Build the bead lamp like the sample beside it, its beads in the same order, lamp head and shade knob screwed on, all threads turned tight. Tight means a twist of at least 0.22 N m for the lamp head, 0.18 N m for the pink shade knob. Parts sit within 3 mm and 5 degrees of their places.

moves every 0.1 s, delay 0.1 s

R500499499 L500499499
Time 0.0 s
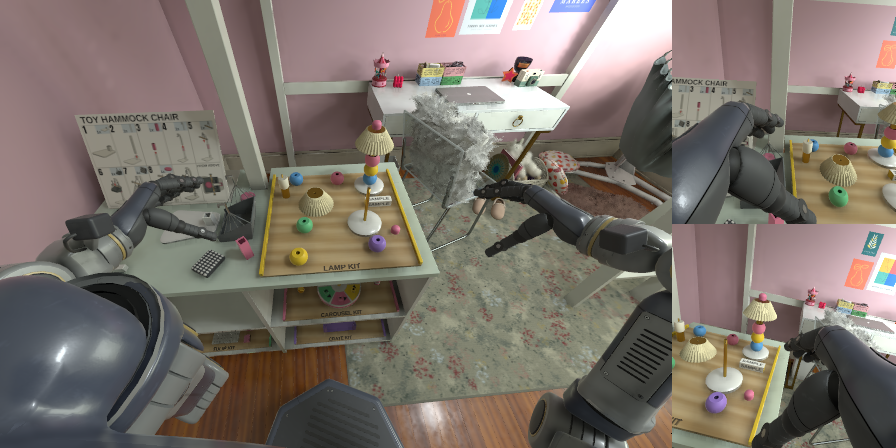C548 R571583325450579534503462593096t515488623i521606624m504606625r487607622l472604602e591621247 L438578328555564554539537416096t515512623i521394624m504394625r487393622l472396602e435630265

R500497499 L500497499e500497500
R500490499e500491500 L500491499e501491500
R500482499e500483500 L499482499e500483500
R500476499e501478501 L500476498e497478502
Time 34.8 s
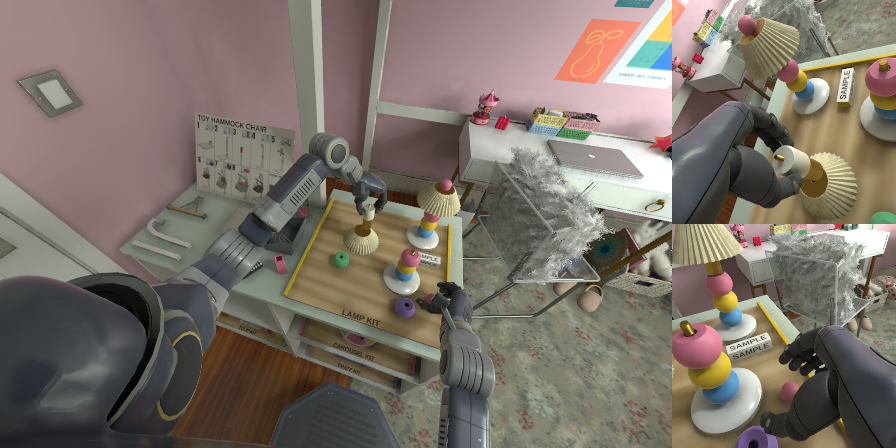C548 R565646318472574562586491550059t515510624i521584625m504584625r488584622l473586609e533624201 L526620369500600501406500466027t515474624i523431625m506432625r490458557l478458551e451604319

L525483474500518500500
L526483474500518500500
L526483474499517500500
L525484473499517500500
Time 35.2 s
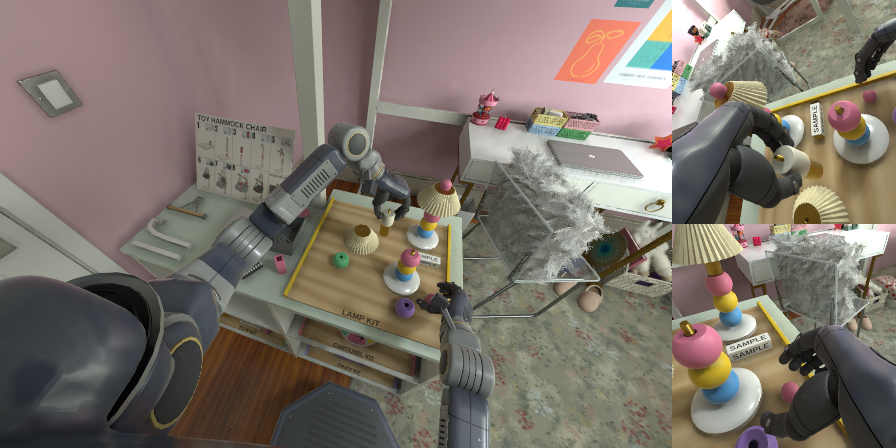C548 R565646318473574562586491550059t515510624i521584625m504584625r488584622l473586609e533624201 L537612357500600501400500494027t515474624i523431625m506432625r490458556l478458551e456599323

L525484473500518500500
L525484475500518500500
L524487476499516500500
L519497481499511500500
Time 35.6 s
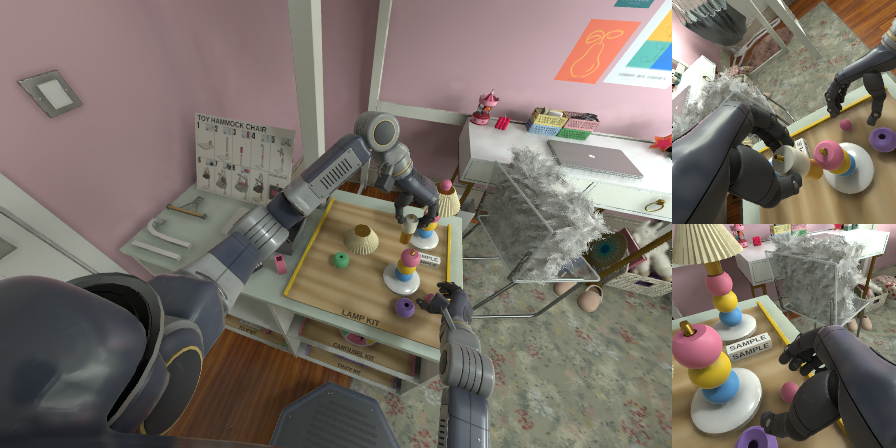C548 R564646318472574562586491550059t515510624i521584625m504584625r488584622l473586609e533624201 L548604345500600501402500521027t515474624i523431625m506432625r490458556l478458551e466593326

L514506487500506500500t500486496r500499500
L508507494
hold
hold
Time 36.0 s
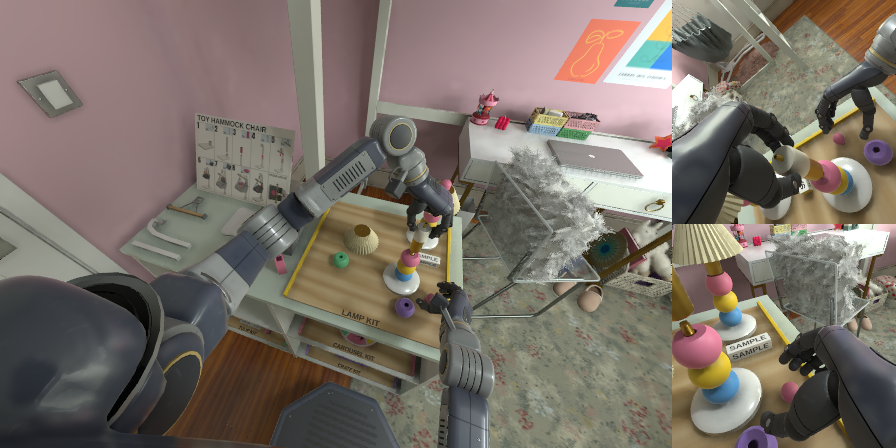C548 R564646318472574562586491550059t515510624i521584625m504584625r488584622l473586609e533624201 L552605340500600500404500529027t515474624i523431625m506432625r490457556l478458551e470592326

L501502501
L501504502
L502506503
L502506503
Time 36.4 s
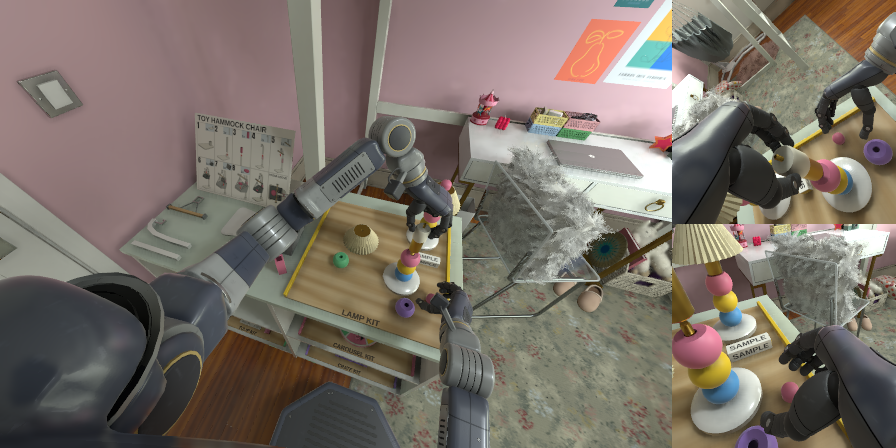C548 R564646318472574562586491550059t515510624i521584625m504584625r488584622l473586609e533624201 L552606340500600500404500529027t514474624i523431625m506432625r490457556l478458551e470593325

L501506502
L501507501
L502507501e489505499
L502506501
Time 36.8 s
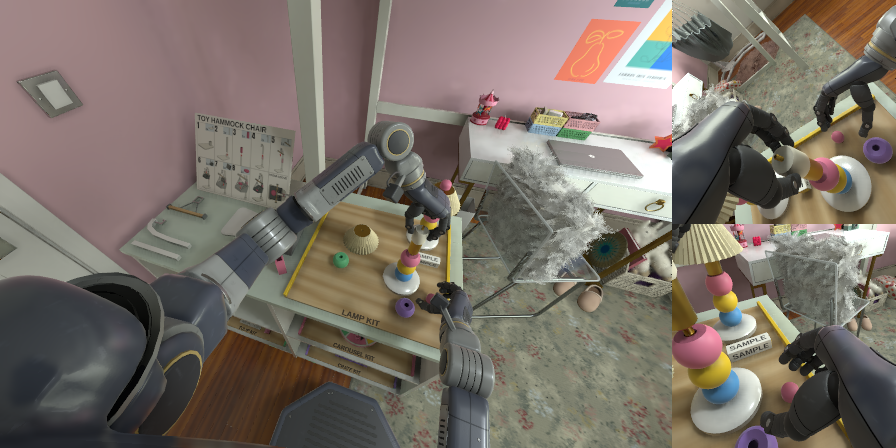C548 R564646318472574562586491550059t515510624i521584625m504584625r488584622l473586609e533624201 L552608340500600500404500529027t514474624i523431625m506432625r490457556l478458551e470594325

L502506501
L502506501
L502504502
hold
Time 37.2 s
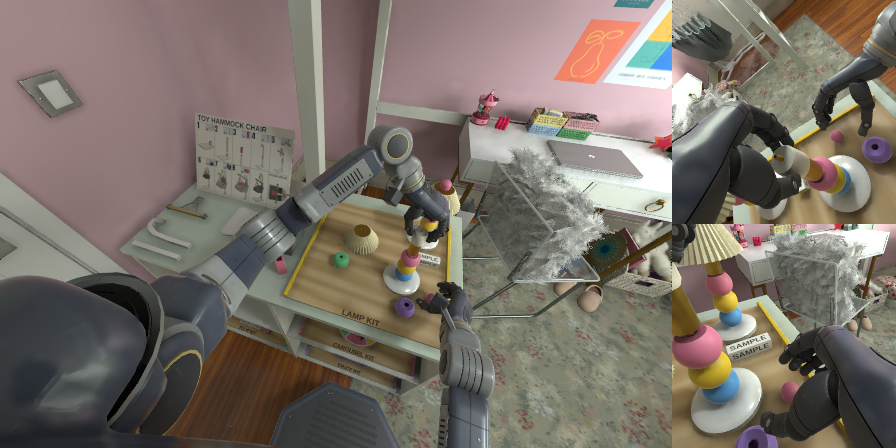C548 R564646318472574562586491550059t515510624i521584625m504584625r488584622l473586609e533624201 L552610340500600500404500529027t514474624i523432625m506432625r490457556l478458551e469595325

L502504502
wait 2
Rt500498500i500503500m500501500r500498500
Rt500491501i501510501m500507501r500484495l501493501
Rt500483501i502514501m501515501r501463477l504472495
Rt500481499i503518499m502519500r502461458l507453473
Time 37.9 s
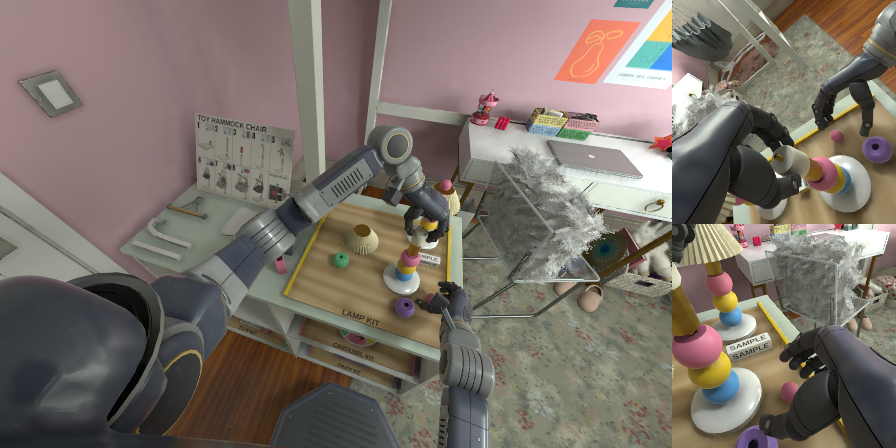C548 R565646318472574562586491550069t515505625i521590626m504588626r488574619l473582610e533624201 L552610340500600500404500529027t515474624i523432625m506432625r490457556l478458551e469595325

Rt500486498i502512498m502516499r502474452l505462454
Ri501507498r502491467l502481459
Rl500498478
Rr500500495l500502493
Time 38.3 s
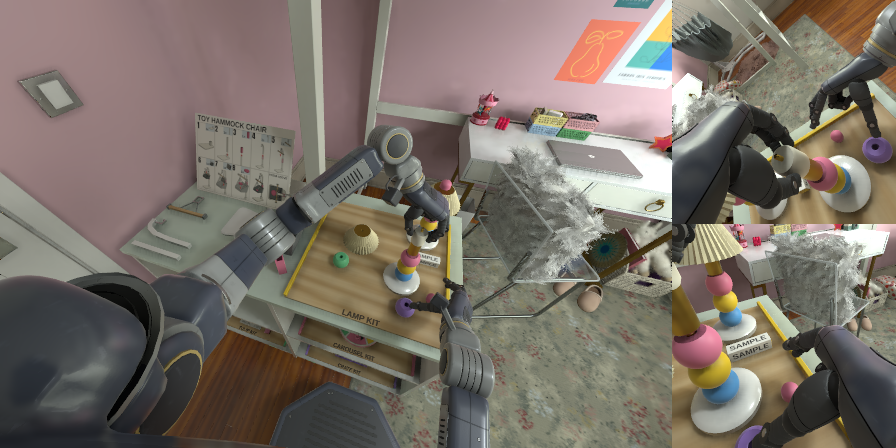C548 R565646318473574562586491550096t515488623i524605625m506606625r490540569l478538565e533624201 L552610340500600500404500529027t515474624i523432625m506432625r490457556l478458551e469595325

Rl501501497 L502504502499503500500
Rr500500499l500501497 L502504502499516500500t501488497m500506498
L502503502500531500500
Rl500500499 L502503501500538500500t500489498
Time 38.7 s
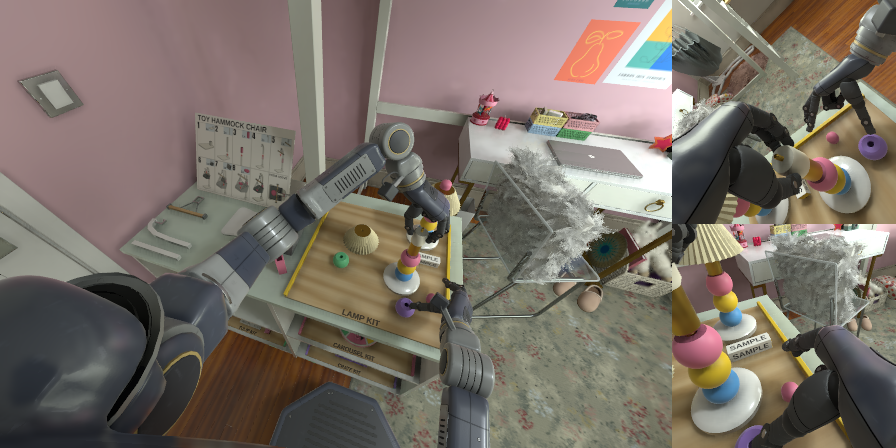C548 R565646318473574562586491550096t515488623i524604625m506606625r490540566l478539560e533624201 L552610340501600500410501545027t515474624i523431625m506432625r490457556l478458551e471593325

L502503501500537500500t500492499i500504500m500504499
L502502501500522500500t500497500i500501500m500501500
L501502501500503501500t500501500i500499500m500499500
L501502501500479501500t500501500i500498500m500498500
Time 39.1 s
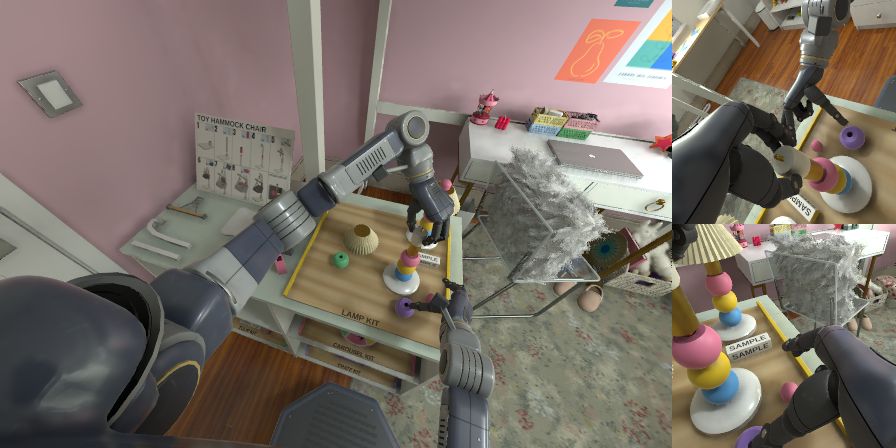C548 R564646318472574562586491550096t515488623i524604625m506606625r490540566l478539560e532624201 L552609340501600500435500576028t515475624i524431625m506432625r490457556l478458551e479585327

L501502501500458501500t500503500i500496500m500497500e460530496
L501501501499448500500t500503500i500495500m500496500
L501500501499446500500
L502500501500446500500t500503500i500499500m500498500
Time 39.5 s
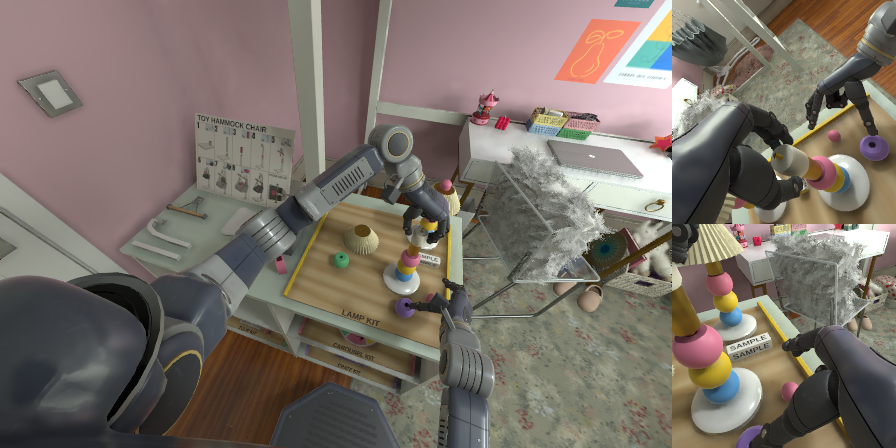C548 R564646318472574562586491550096t515488623i524604625m506606625r490540566l478539560e533624201 L552610340500600500403500523036t515478624i524426625m506427625r490457556l478458551e469594325

L503501500500446500500m500498500r500500503l500501501
L503502500500447500500m500499500r500501504l501502505
L502502501500446501500t500495500i500504500m500504500r500503509l501503509
L502502501499446501500i500507500m500510500e519499498
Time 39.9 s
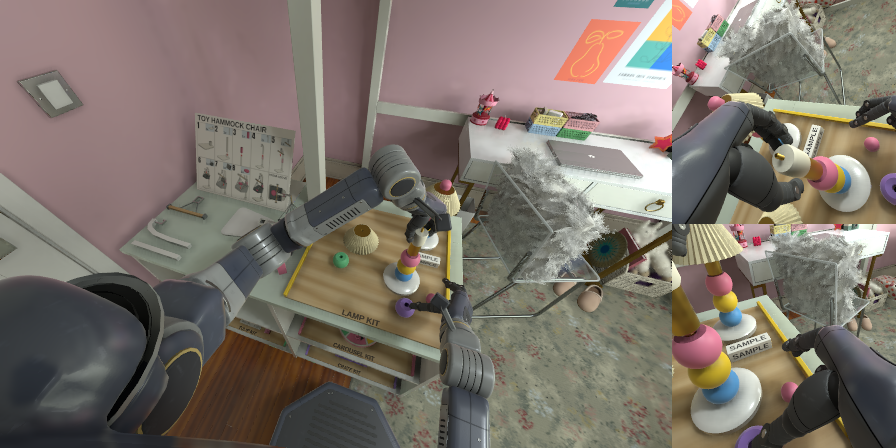C548 R565646318472574562586491550096t515488623i524604625m506606625r490540566l478539560e533624201 L552609340501600500417501444039t515480624i524426625m506426625r490458559l479460554e466601321

L502502501499446501500i500505500m500505500
L502502502500445501500t500495500i500499500m500505500r500500502
L502501501500449501500t501498500i500501500m500501500e534490494
L502501501500470501500t502493499i500503500m500503499r500500499l500499499
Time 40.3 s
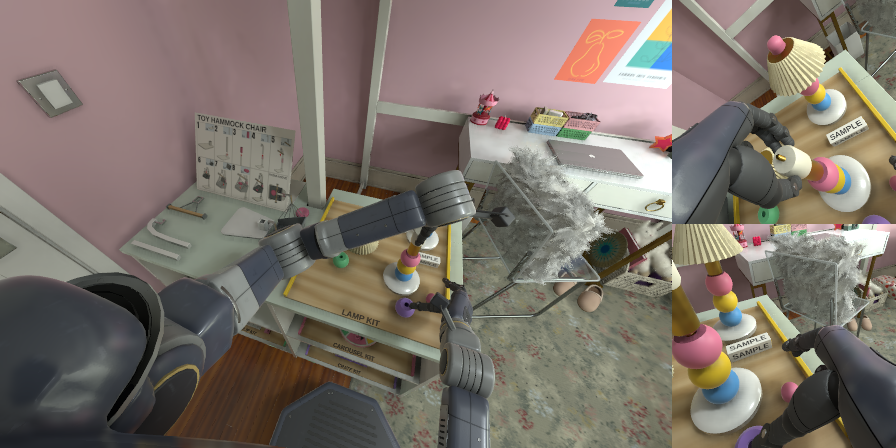C548 R564646318473574562586491550096t515488623i524604625m506606625r490540566l478539560e533624201 L552609340501600500485500401030t514476625i524430625m506432626r490460566l479461560e480599319

L502501501500494502500t503489497i499506499m500505498r500500497l501500497
L502502502500521501500t503490498
L502502502500543500500t502493498i499504499m500503499r500500497l501500497
L501502501500552500500t501492498r500500497l501500497e453511507
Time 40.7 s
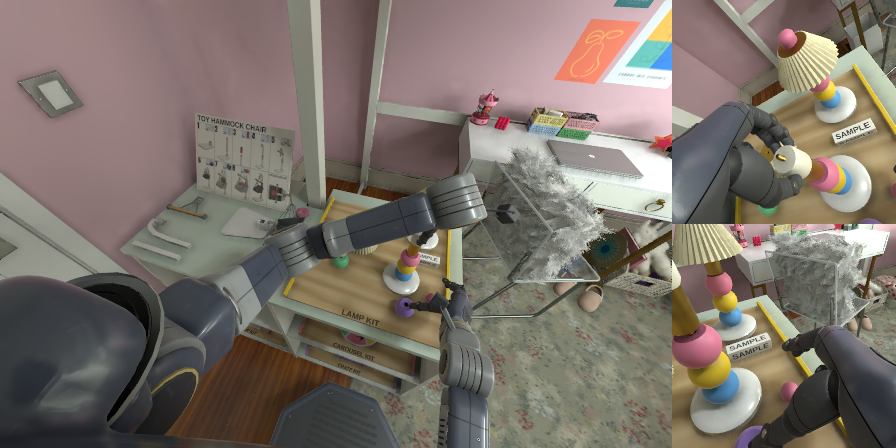C548 R564646318472574562586491550096t515488623i524604625m506606625r490540566l478539560e532624201 L551609340501600500478500402027t515475624i523431625m506434625r490460563l479461557e483598319

L502502501500554500500t500490498
L503502500500554500500t499490498i500505499m500503499r500500497l500500498
L503501500499554500500t499490498i500506499m500504499r500500497l500500498
L502501500499554500500m500505498
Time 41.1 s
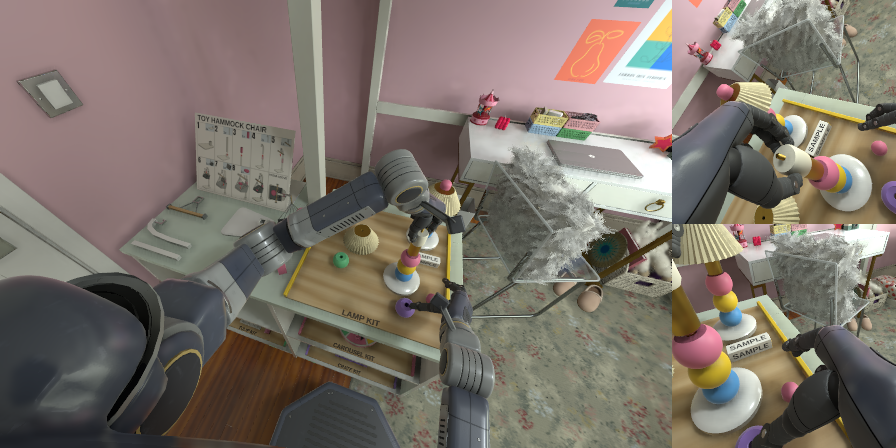C548 R565646318472574562586491550096t515488623i524604625m506606625r490540566l478539560e533624201 L552610340500600500414500449027t515474624i524431626m506433625r490460560l479461554e467600321

L502501500500554499500r500499498l500499498
L501501500500555499500
L501501500499555500500
L502502500500554500500r499499499l500499499
